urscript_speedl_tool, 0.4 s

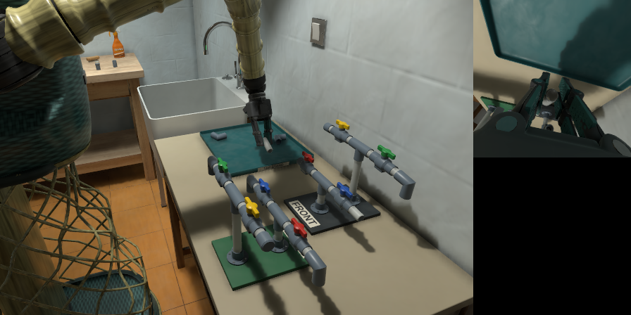R 89 544 1115, 14 90 -40, 94 0 34, 21. Base. Camera 653, -1 48 88, 100 2 0

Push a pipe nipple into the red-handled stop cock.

speedl(in_tool([-0.156, 0.059, 0.104, 0.00, -0.67, -0.01]), a=5)
rq_move(255)
set_base([0.000, 0.000, 0.000])
